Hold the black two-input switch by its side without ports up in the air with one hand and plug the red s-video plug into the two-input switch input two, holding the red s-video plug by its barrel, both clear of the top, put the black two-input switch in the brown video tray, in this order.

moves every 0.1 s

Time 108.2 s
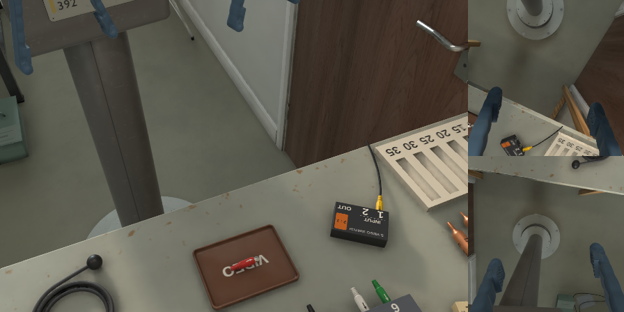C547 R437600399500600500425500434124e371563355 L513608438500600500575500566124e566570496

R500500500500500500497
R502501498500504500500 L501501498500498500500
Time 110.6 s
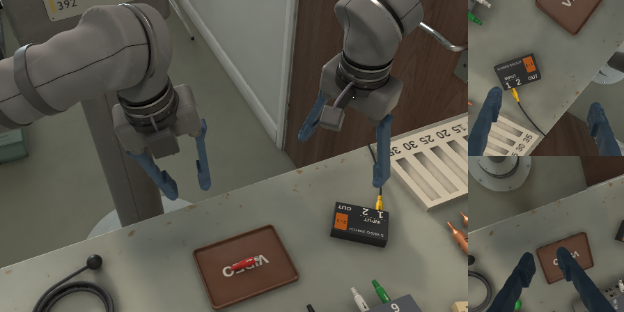C547 R483633358517598508598482512033e393598355 L542636374500600505423497564124e554585453

R526523478512560502500e517515507 L516524466499474498500
R526526477512560502500e517513508 L515526468499476498500
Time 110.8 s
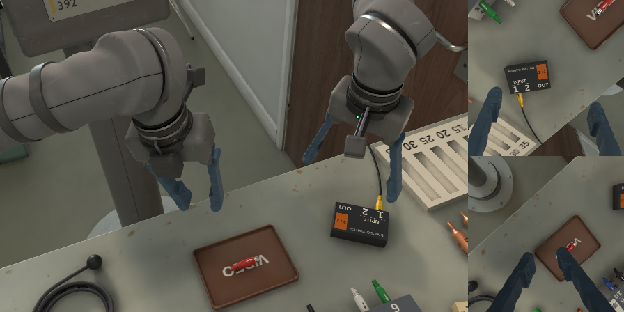C547 R488637354519598509595484474033e396600356 L545641368500600505414498551124e550588448

R527529477512559502500e518515509 L513526471499479498500e481509475
R525530479512556503500e518513509 L511524476499482498500
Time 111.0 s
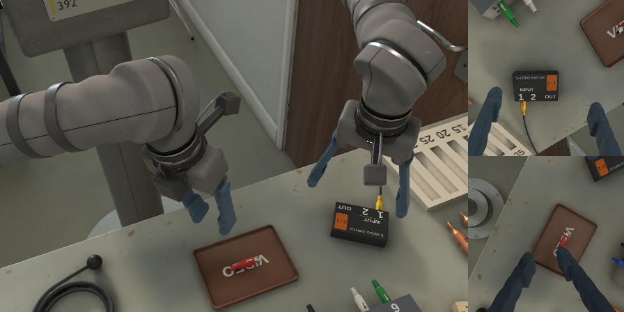C547 R493643349521597510580489441033e400602358 L547646363500600506408498539124e547590443

R523529481511550502500e517513509 L509520480499486498500
R517524485509540502500e513510507 L507515486499489499500
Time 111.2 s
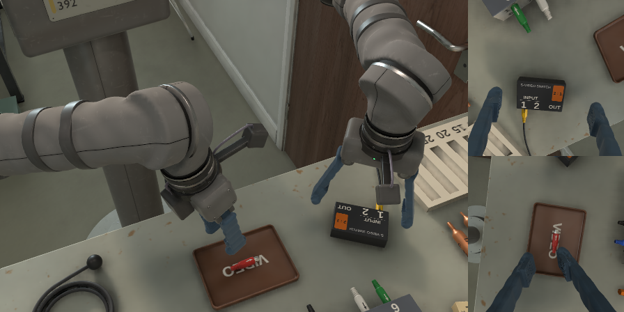C547 R497648346522597511558496419033e403605360 L549649359501600506405499531124e543591439

R513518489507529501500e509506505 L504511489499493499500
R508509493504518500500e504501502 L503506494499495499500
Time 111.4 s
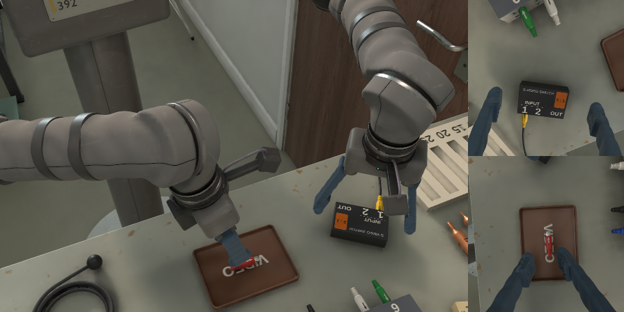C547 R499651344523597511544500410033e405606361 L550651358501600505404499527124e541592437

R504504497
hold
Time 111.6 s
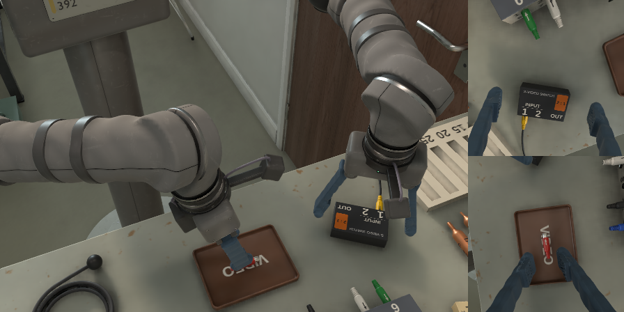C547 R499652344524597511540500408033e406606361 L550652357501600505403500525124e541592437

hold
R500501500500500500494 L500501500
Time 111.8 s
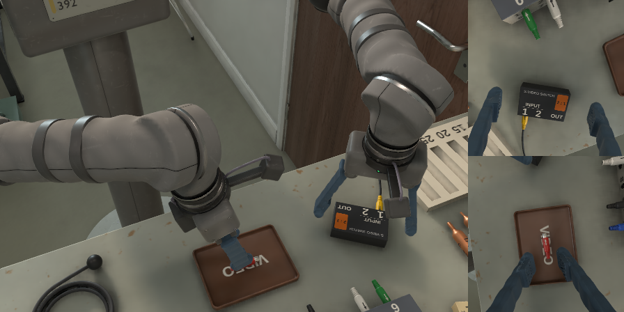C547 R499652344524597511540500408033e406606361 L550651357501600505403500525124e541593437

R502505501 L500505500500501500500
R504510502500500500487 L501510501500501500495
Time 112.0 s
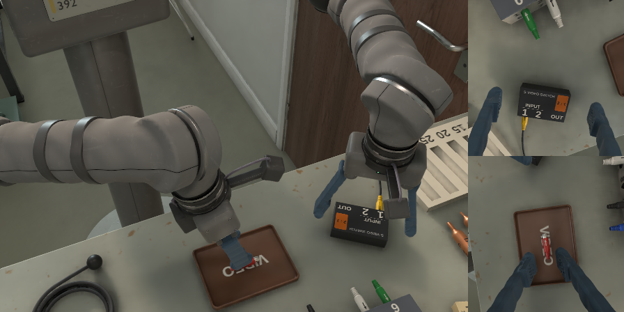C547 R500653344524597511540500408020e406606361 L550652357501600505403500526124e541593437

R507516504499500500500 L502517501
R508520504 L502521502500500500489
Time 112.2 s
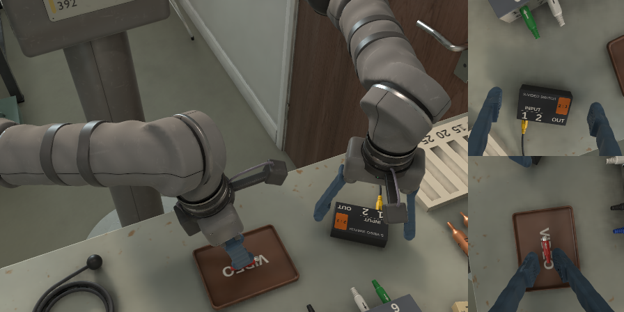C547 R501656345524597510539500408020e407607362 L550656358501600505403500526124e541594437

R507521504 L501522501
R505518503500500500497 L500519501500500500485
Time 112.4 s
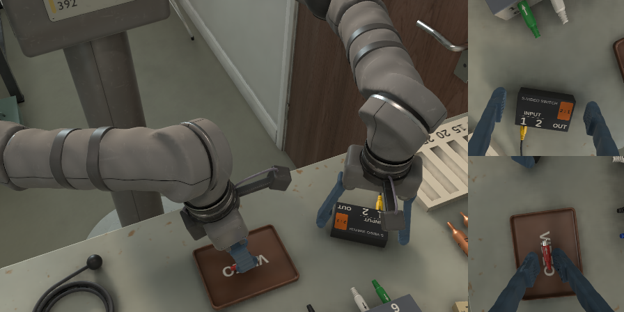C547 R502659345524597510540500408017e408609363 L550660358501600505403500526109e541597438

R502515501 L500515501
R501512500 L500512501
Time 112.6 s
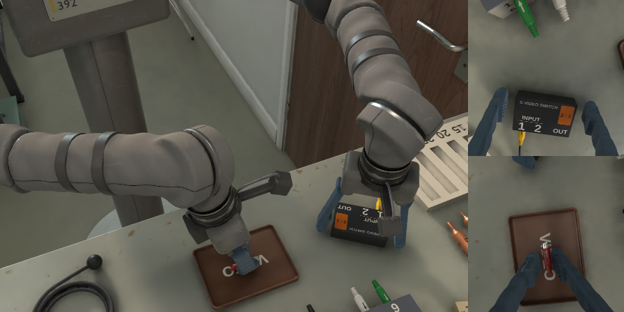C547 R503661345524597510540500408017e408611363 L550662358501600505403500526109e541598438

R500510500 L500510501
R500509500 L500509500
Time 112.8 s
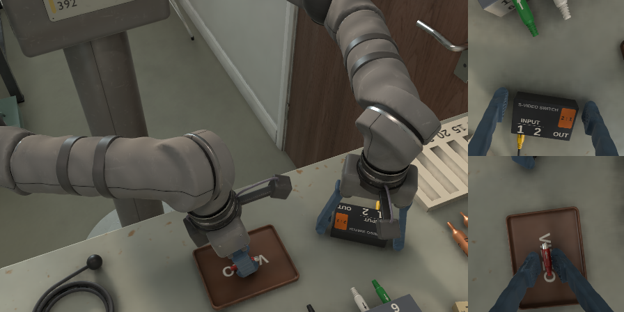C547 R503664345524597510540500408017e408612364 L550664358501600505403500526109e541599438

L500506500
L500503500500500500497
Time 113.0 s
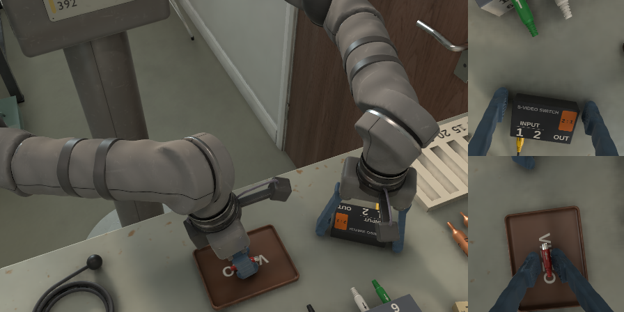C547 R503665345524597510540500408017e408613364 L550665358501600505403500526109e541600438

hold
R500501500500500500492 L501500500500500500460
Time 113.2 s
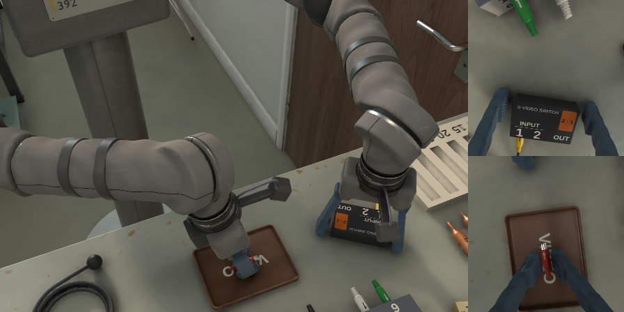C547 R503665345524597510540500408017e408613364 L550665358501600505403500526109e541600438

L500500500500500500460
L500500500500500500460
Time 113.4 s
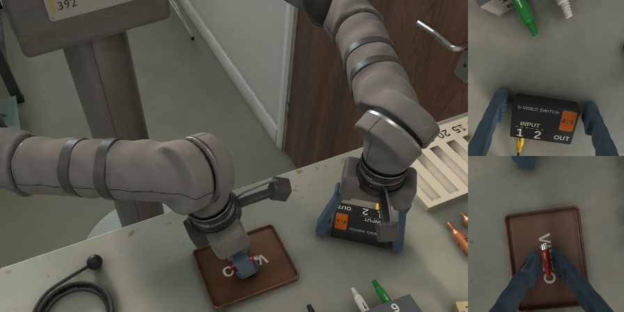C547 R503665345524597510540500408017e408613364 L550665358501600505403500526109e541600438

hold
L500500500500500500460
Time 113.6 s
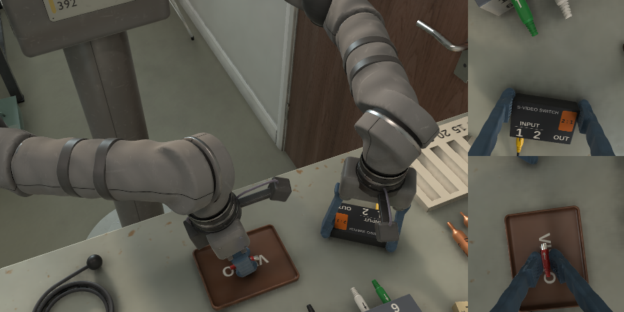C547 R503665345524597510540500408010e408613364 L550665358501600505403500526090e541600438

R500501500500500500497 L500500500500500500460
L500500500500500500490
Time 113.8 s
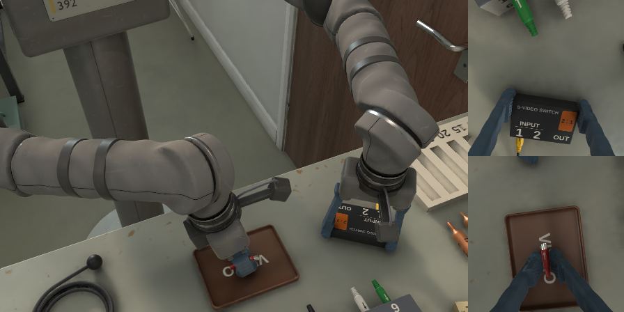C547 R503665345524597510540500408010e408613364 L550665358501600505403500526089e541600438

R500501500500500500497 L500500500500500500490
L500500500500500500490
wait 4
R500498500 L500494500500498500500
R500494500 L500487500500496500500
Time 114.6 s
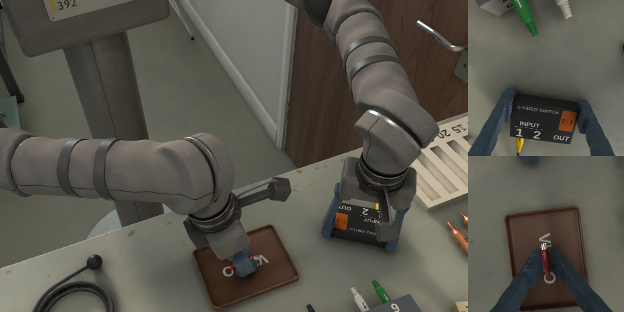C547 R503665345524597510540500408010e408613364 L550665358501600505403500525089e541600438

R500488500 L500475500500492500500
R500483500 L500465500500488500500
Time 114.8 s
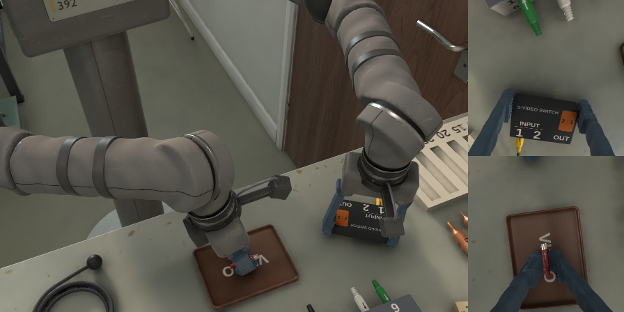C547 R503663345524597510540500408009e408612363 L550661358501600505402500521089e541598438

R500477500 L500452500500484500500
R500472500 L499442499500480499500
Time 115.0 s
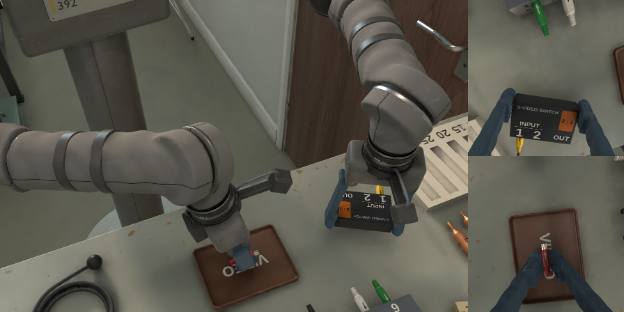C547 R503659345524597510539500408009e408610363 L550653358501600505401500512089e542594438

R500466500 L497437499500475499500
R500460500 L494438499500471500500
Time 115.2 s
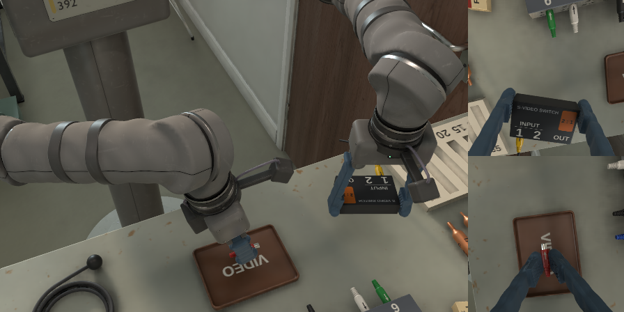C547 R503655345524597510540500408009e408606362 L550645358501600504400501502089e542587438

R498457502500501500500 L490446499499468500500e496466498
R495456503501503501500 L485456499499465500500e496471499
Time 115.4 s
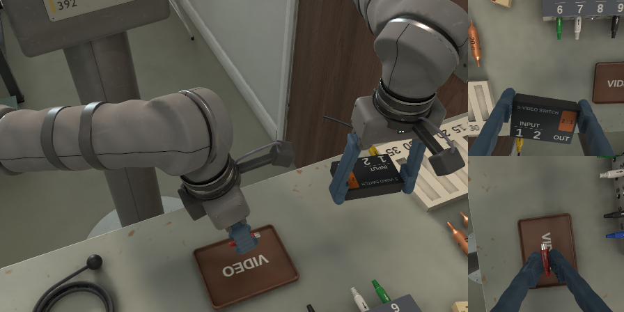C547 R502646345524597510539500408009e408602361 L548632358500600504403500478089e541581437

R491458505502506501500 L481469499500463500500
R487459507503508501500 L478479499500463500500
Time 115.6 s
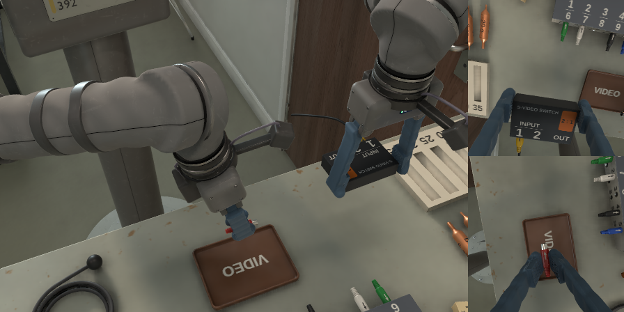C547 R501638346524597510536501407009e408597360 L545625358499600503410500456089e540577437

R481463511504511501500 L476488498500463500500e498494499
R476466513505514501500 L474493498500463501500
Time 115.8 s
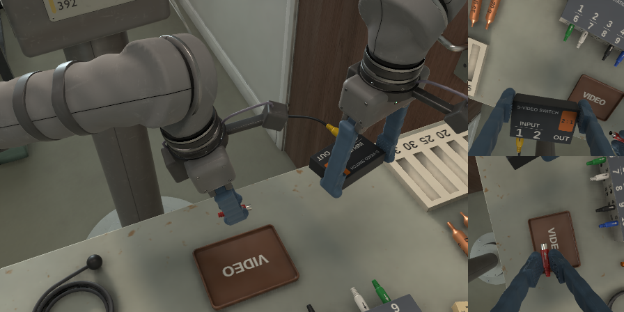C547 R498631348524596510530502405009e405594359 L541623357499600503423501436089e540576437

R472470515506517501500e477499491 L472498497500463501500
R472474516507519501500 L471501498500463501500e499504498
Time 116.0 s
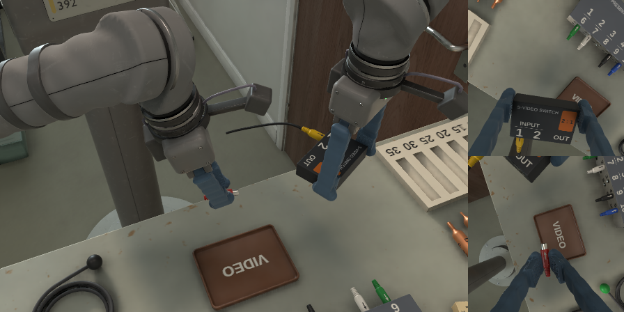C547 R493625351525596511520506402009e400594357 L536622357497600502440500420089e540576437

R480482518507518502500 L471502498501463501500
R492490518506515502500 L470502498501463501500
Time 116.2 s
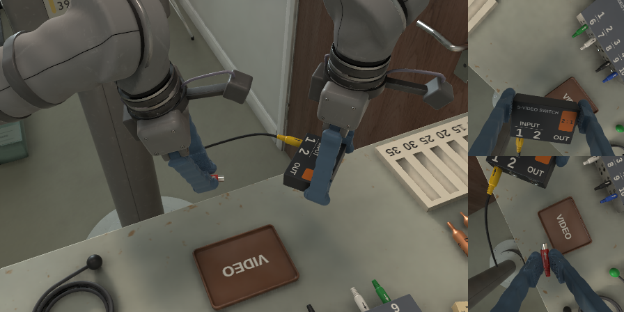C547 R489621354526596511508510401009e397594356 L531622357497600501460500408089e540577436

R505499515505509502500 L470503498501466502500e497504497
R513505510503504501500 L472502498501472501500
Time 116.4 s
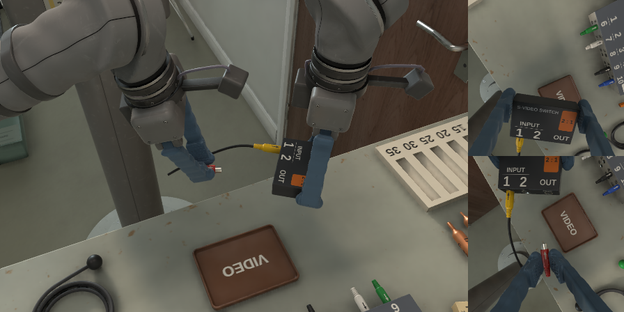C547 R489620357526596513501513401009e398595356 L525623356496600501481500402089e539578436

R514506505 L476501499500482501500
R511505503 L481500500
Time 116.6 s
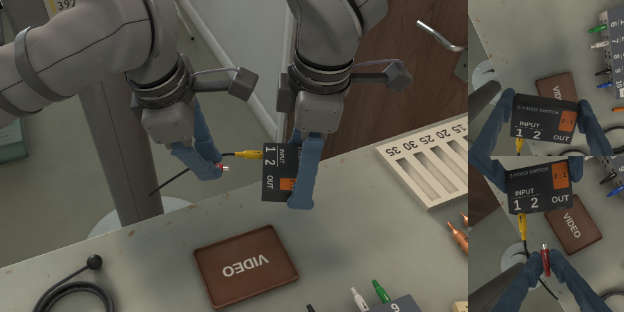C547 R492622358526596514500514401009e400596357 L521623356496600501495501400089e538579435

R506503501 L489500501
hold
